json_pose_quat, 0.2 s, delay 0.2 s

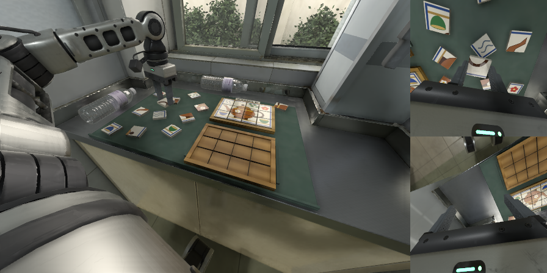R 399 -99 261, 0 0 -100, 0 100 0, 110. L 410 430 66, 0 1 -100, 8 100 1, 46. Base. Head 34 42. Camera 109 47 300, 61 42 -67, 56 -83 0
{"right": {"position": [0.399, -0.099, 0.261], "rotation": [0.001, 0.000, -1.000, 0.000], "gripper": 0.110}, "left": {"position": [0.410, 0.430, 0.066], "rotation": [0.000, 0.038, 0.999, 0.005], "gripper": 0.046}, "base": [0.000, 0.000, 0.000], "head": [0.600, 0.734]}

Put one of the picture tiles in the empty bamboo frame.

{"left": {"position": [0.402, 0.318, 0.066], "rotation": [-0.002, 0.223, 0.975, -0.001], "gripper": 0.038}, "head": [0.598, 0.733]}
